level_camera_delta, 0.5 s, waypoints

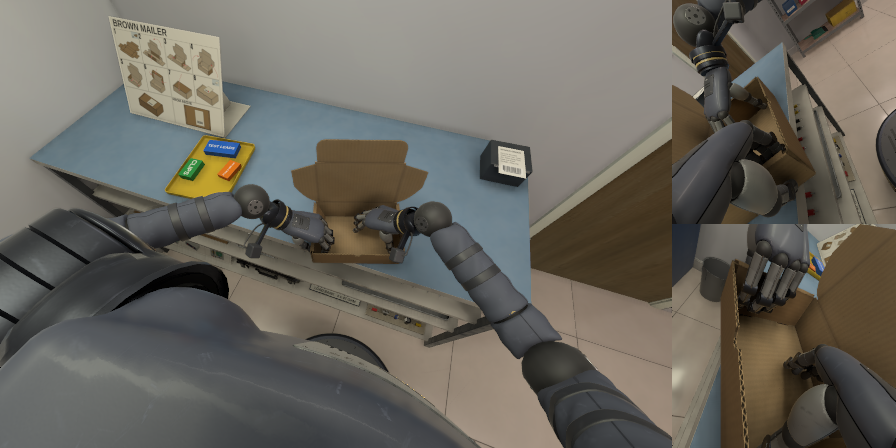R 103 648 328, -1 100 2, -80 -2 60, 96, tips 15 -9 124, 21 102 125, 4 103 125, -12 102 122, -28 102 103. L -57 634 291, 9 100 0, -99 9 8, 19, tips 15 -35 123, 21 -69 126, 4 -68 125, -12 -68 121, -28 -65 109. Base. Head 26 60. Camera 1464, 0 87 50, 100 0 0

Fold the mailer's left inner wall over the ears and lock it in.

R502508498497500497498t500500500i500500500m500496502r500500500l500500500 L498499501500500500484t503478491i499520494m500511496r500503500l501501500 B500500500
